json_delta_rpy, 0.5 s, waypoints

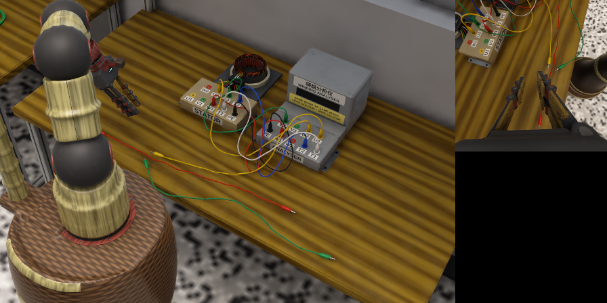R 525 320 138, 21 -46 -86, -94 -33 -5, 28. Base. Camera -552 -735 1511, 57 37 -73, 55 -84 1

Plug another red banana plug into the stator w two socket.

{"arm": {"position": {"x": -53.6, "y": 83.6, "z": -53.4}, "rotation": {"roll": 24.1, "pitch": 10.5, "yaw": -8.5}}}
